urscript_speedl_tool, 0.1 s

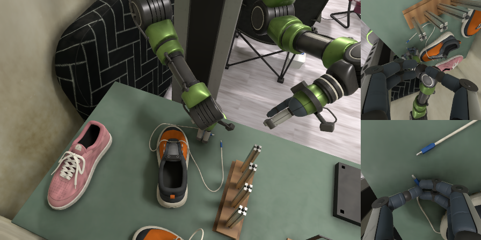R 128 790 469, 0 100 0, -43 0 -90, 0, tips 0 -6 129, 12 6 131, -12 3 130. L 247 526 355, -46 89 9, -68 -28 -67, 15, tips 0 17 130, 12 -15 130, -12 -15 130. Base. Camera 790, 4 83 56, 100 -4 0

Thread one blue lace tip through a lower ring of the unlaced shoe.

speedl(in_tool([0.003, -0.002, -0.043, 0.00, 0.00, 0.00]), a=5) # right
rq_move(255) # right
set_thumb([0.000, 0.000, 0.000]) # right
set_index([0.000, 0.000, 0.000]) # right
set_middle([0.000, 0.000, 0.000]) # right
speedl(in_tool([0.000, 0.000, 0.000, 0.00, 0.00, 0.00]), a=5) # left
rq_move(226) # left
set_thumb([0.000, 0.000, 0.000]) # left
set_index([0.000, 0.000, 0.000]) # left
set_middle([0.000, 0.000, 0.000]) # left
set_base([0.000, 0.000, 0.00])
